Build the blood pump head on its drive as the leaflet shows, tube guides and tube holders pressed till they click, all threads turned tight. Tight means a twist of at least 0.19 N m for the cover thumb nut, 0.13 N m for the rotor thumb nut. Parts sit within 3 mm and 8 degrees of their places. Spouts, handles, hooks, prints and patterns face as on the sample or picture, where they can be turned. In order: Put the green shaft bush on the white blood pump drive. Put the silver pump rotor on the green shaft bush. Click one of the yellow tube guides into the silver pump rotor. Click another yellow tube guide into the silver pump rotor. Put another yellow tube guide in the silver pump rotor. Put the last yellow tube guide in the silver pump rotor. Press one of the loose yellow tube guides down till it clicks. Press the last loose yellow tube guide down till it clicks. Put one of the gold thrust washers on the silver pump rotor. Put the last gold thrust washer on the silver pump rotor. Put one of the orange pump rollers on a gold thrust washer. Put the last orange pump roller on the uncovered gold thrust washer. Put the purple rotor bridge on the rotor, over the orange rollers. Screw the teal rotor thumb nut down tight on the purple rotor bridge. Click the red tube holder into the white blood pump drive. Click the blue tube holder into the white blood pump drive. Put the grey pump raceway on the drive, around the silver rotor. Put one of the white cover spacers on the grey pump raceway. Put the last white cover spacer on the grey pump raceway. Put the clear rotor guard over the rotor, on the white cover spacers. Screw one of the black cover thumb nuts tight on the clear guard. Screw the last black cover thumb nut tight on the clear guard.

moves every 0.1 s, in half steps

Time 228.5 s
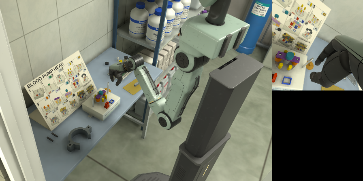C543 R495763557497600503436495577011t520535648i521578650m508552588r487548579e566752478

R540490596500530497500
R538494594501530498500
R540498596501530498500
R540502596501530498500
R540504596500530497500
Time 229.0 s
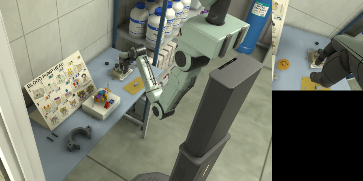C543 R506762583498600503461497592011t520535648i521578650m508553589r487548579e560750492

R539508597498530499500
R539512597500530500500
R540514596501530498500
R538518594501530498500
R538522594501528498500
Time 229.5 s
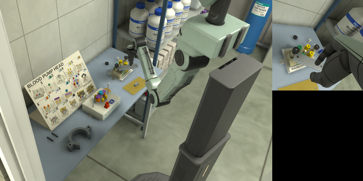C543 R517765610499600501488499599011t520535648i521578650m508553589r487548579e556744508

R538526594501528498500
R538528594501530498500
R538532592501530498500
R536536588503530500500
R533540579503528500500
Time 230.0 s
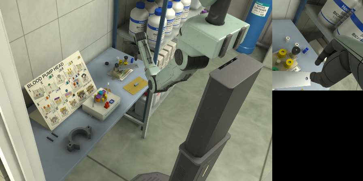C543 R528773636500600500517500599011t520535648i521578650m508553589r487548579e554735526

R528542573500524500500
R524546565500522500500
R522550552503518500500
R517554543503512500500
R510552529503508500500
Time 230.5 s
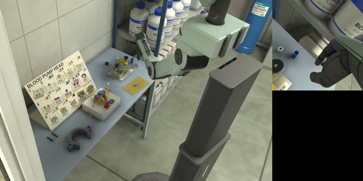C543 R535784652500600499534501594011t520535648i521578650m508553589r487548579e552724540

R504546514
R500530503
hold
hold
hold
